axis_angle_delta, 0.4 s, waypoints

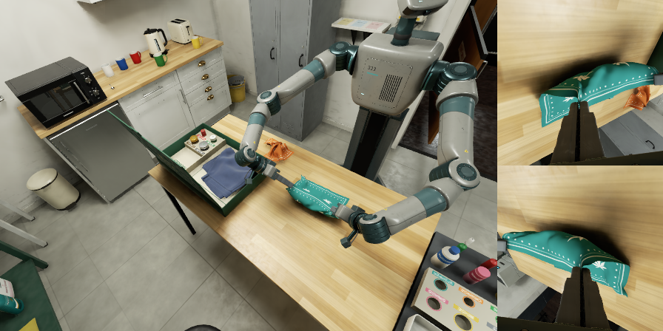R 676 -112 119, -41 57 -71, -28 -82 -50, 2. L 676 107 119, -41 -57 -71, 29 -82 50, 2. Base. Camera 1224 244 978, -45 -50 -74, -66 75 -11

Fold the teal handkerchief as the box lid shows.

right position: -2.0 -0.2 0.2; rotation: -0.59 -0.78 0.22 3.4; gripper: 0.1
left position: -2.0 0.0 0.2; rotation: 0.44 -0.87 -0.23 3.5; gripper: 0.0
base: 0.0 0.0 0.0
